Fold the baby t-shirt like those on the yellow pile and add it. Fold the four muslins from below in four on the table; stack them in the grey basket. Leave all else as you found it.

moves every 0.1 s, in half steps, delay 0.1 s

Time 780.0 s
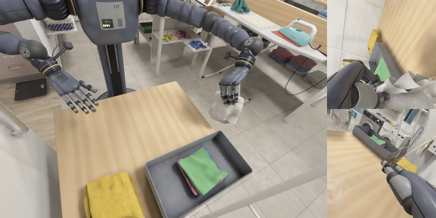C551 R431619354527596500573479435029t556604574i526644597m504651605r483645597l460623585e321569388 L576603355522584450589503545000t517459625i522447626m506450626r487453621l473451609e567571462

hold
hold
hold
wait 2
B503500500
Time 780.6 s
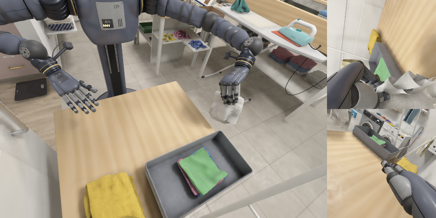C551 R431619354527596500573479435029t556604574i526644597m504651605r483645597l460623585e321569388 L577603355522584450589503545000t517459625i522447626m506450626r487453621l473451609e567571462

B513500500
B529500500
B543500500
B549500500
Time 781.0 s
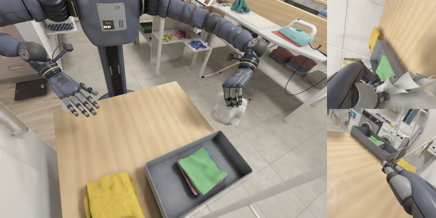C551 R433618350527596499573479435029t556604574i526644597m504651605r483645597l460623585e324569383 L578602351522583449589503545000t517459625i522447626m506450626r487453621l473451609e570571457

B548500501
B539500501
L497494507500500500500 B523500500
hold
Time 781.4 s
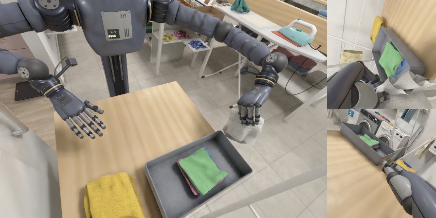C551 R443619330527596500573480435029t555604574i526644597m504651605r483645597l460623585e333569365 L589604330522584450589503545000t517459625i522447626m506450626r487453621l473451609e578571439

hold
hold
L500498500
hold
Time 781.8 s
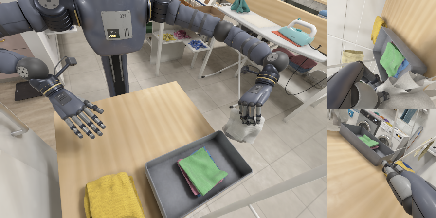C551 R443619330527596499573479435029t556604574i526644597m504651605r483645597l460623585e334569363 L588603331522584450589503545000t517459625i522447626m506450626r487453621l473451609e579571437

hold
hold
hold
hold
